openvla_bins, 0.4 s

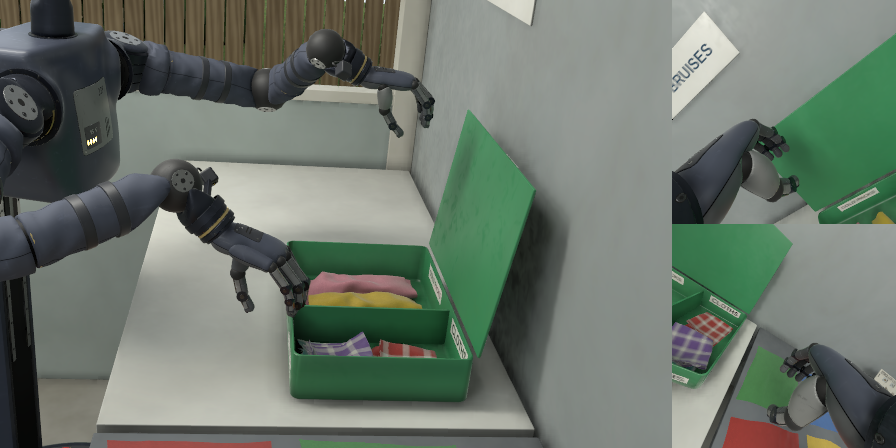R -94 114 1202, 10 92 38, 99 -6 -12, 51, tips 15 14 124, 21 80 125, 4 80 125, -13 80 122, -27 82 109. L 146 -191 1594, 34 85 39, -94 34 8, 37, tips 15 -21 125, 21 -73 125, 4 -72 126, -12 -73 122, -28 -75 109. Base. Camera 832, 8 -92 -39

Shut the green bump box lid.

128 128 128 128 128 128 136 128 128 128 128 128 128 128 128 128 128 128 128 128 128 128 162 94 156 130 128 124 97 128 128 128 128 128 128 128 128 128 128 128 128 128 128 128 128 128 128
